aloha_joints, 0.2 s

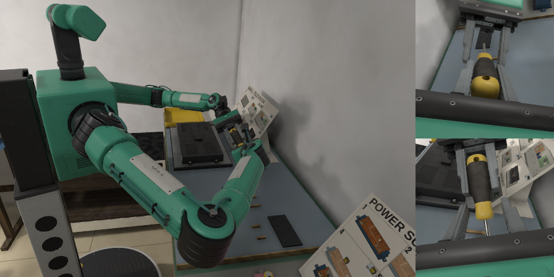R joints 54 72 -63 113 -47 30 -85, 579 -231 190, 40 86 -32, 88 -27 39, 50. L joints 72 14 -75 87 -72 43 -66, 582 -193 204, -8 -90 -42, -88 27 -40, 32. Torso joints 647. Base. Camera -5 -965 684, 45 77 -45, 87 -49 3
[1.255, 0.250, -1.301, 1.517, -1.254, 0.749, -1.159, 0.29, 0.942, 1.249, -1.095, 1.969, -0.822, 0.526, -1.485, 0.45, 0.647, 0.000, 0.000, 0.000]

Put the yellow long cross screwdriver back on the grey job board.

[1.254, 0.250, -1.300, 1.518, -1.253, 0.749, -1.160, 0.00, 0.937, 1.250, -1.095, 1.974, -0.825, 0.512, -1.488, 0.45, 0.647, 0.000, 0.000, 0.000]
